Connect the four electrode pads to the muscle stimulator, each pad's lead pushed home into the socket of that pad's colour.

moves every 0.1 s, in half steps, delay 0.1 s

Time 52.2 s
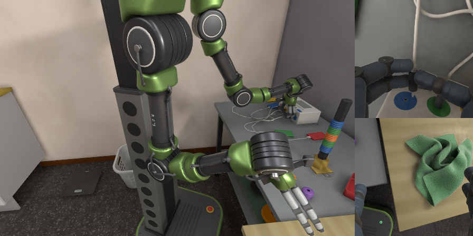C531 R571620328551584480496480402126t500425646i512574647m488574647e481614364 L654655495498599488492512599002t500509625i512491631m488489631e570603471

L510508493499508498500
hold
hold
hold
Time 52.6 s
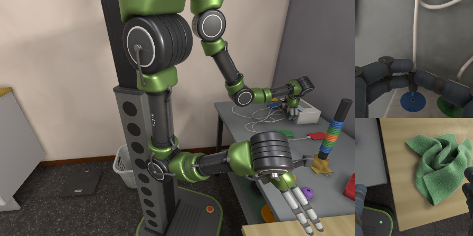C531 R571620328551584480496480402126t500425646i512574647m488574647e481614364 L656657494498599488497512599002t500509625i512491631m488489631e572602470

L501498502499502504500
L505498505499504511500
L509498504
L513498503
L515498502
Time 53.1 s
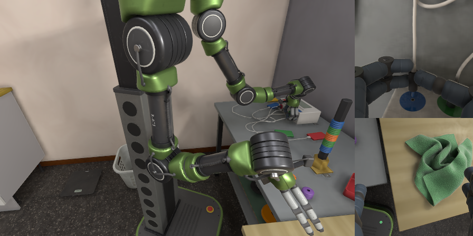C531 R571620328551584480496480402126t500425646i512574647m488574647e481614364 L657657494494599487498513599002t500509625i512491631m488489631e575601471

L519496501501500502500
L521494502
L525496501
L530496502
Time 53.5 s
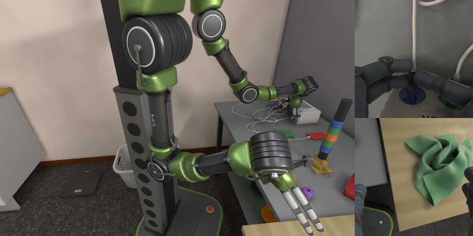C531 R571620328551584480496480402126t500425646i512574647m488574647e481614364 L659657494492599487498513599002t500509625i512491631m488489631e578598471

L534494503499500498500
L534496503499500496500t500487492i500514491m500516490
L534494503500500494500
L535496505502500491500
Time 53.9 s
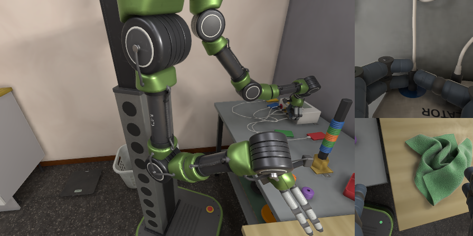C531 R571620328551584481496480402126t500425646i512574647m488574647e481614364 L661657494491599487498513599002t500509625i512491631m488489632e582596472

L532496503502500491500
L517498501
L502498501500500494500
L500500500
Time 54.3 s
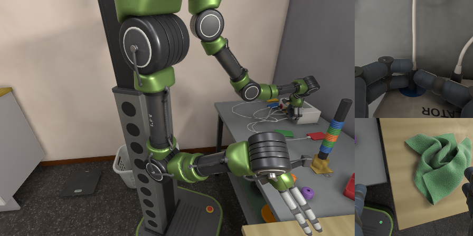C531 R570620328551584481496480402126t500425646i512574647m488574647e481614364 L661657494494599488498512599002t500509625i512491631m488489632e581597472

L500500500
hold
hold
hold
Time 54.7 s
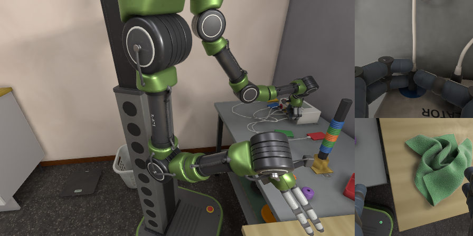C531 R571620328551584480496480402126t500425646i512574647m488574647e482614364 L661657494496599488499512599002t500509625i512491630m488489632e578599471

hold
L500500500
L494500500
hold
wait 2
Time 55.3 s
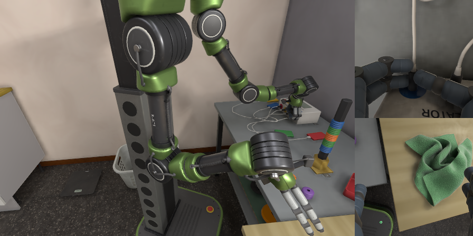C531 R571620328551584480496480402126t500425646i512574647m488574647e481614364 L661657494496599488499512599002t500509625i512491630m488489632e578599471

hold
L498500499t500489493i500512492m500514490
L499500498t500498499i500504496m500506495
Lt500508503i500494499m500496498
L500498500t500507504i500494500m500496499
L498490501t500516504i500485500m500487499
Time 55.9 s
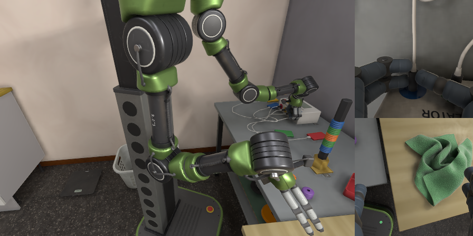C531 R571620328551584480496480402126t500425646i512574647m488574647e481614364 L661657494496599487499512599007t500512626i512489630m488487631e578599471

L496480499t500516503i500486501m500486500
L485460498501500496500t500511501i500490500m500490500
L474446497503498489500t500502500i500497500m500497500
L463436496505496480500t500507500i500492500m500493500
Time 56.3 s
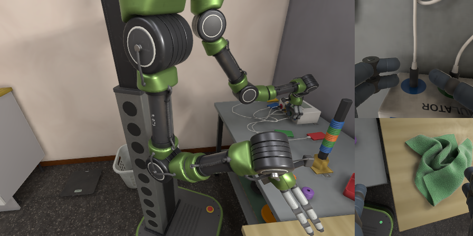C531 R571620328551584480496480402126t500425646i512574647m488574647e481614364 L660654494497599488499512599035t500527630i512475630m488475631e577599471

L455432496508494469500t500512508i500489507m500489507
L446434494510494462500
L440436494511492457500i500492507m500492507
L436440493511492457500
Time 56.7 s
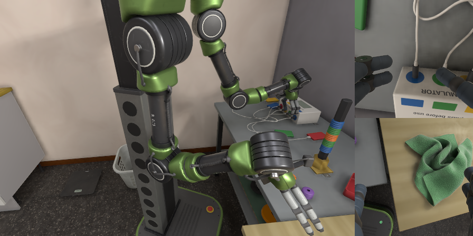C531 R571620328551584480496480402126t500425646i512574647m488574647e481614364 L654644494514599492497508600056t500538636i512465636m488465637e565606469

L434442494511492457500
L434446494511492457500
L436450493511494457500
L446458494509494466500
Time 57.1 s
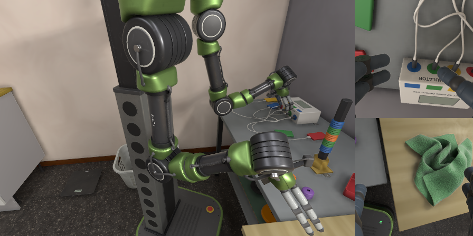C531 R571620328551584480496480402126t500425646i512574647m488574647e481614364 L644635493537593499494503600060t500539638i512462639m488462639e547612466

L460468497507496475500
L475482499
hold
hold
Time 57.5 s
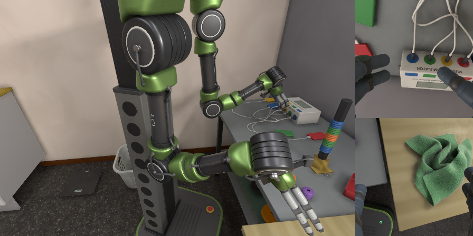C531 R571620328551584481496480402126t500425646i512574647m488574647e481614364 L638630492549587504492500600060t500539638i512462639m488462639e534614464

L498498501499500498500
hold
hold
hold
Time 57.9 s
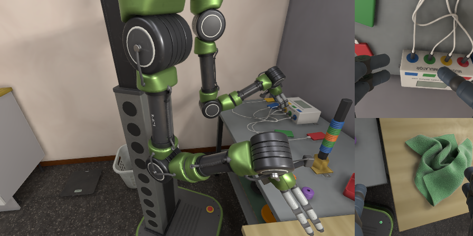C531 R571620328551584481496480402126t500425646i512574647m488574647e481614364 L638630493550587504492500600060t500539638i512462639m488462639e532614464

hold
hold
hold
hold
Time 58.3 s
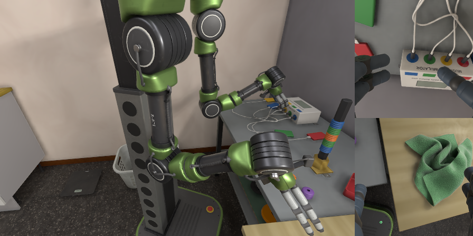C531 R571620328551584481496480402126t500425646i512574647m488574647e481614364 L638630493550587504492500600060t500539638i512462639m488462639e532614464

hold
hold
hold
hold
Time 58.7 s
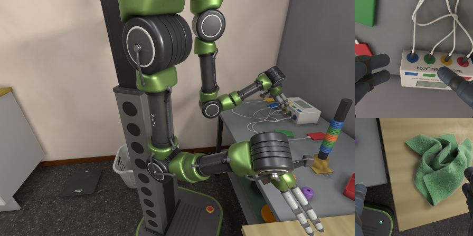C531 R571620328551584481496480402126t500425646i512574647m488574647e481614364 L638630493550587504492500600060t500539638i512462639m488462639e532614464

done
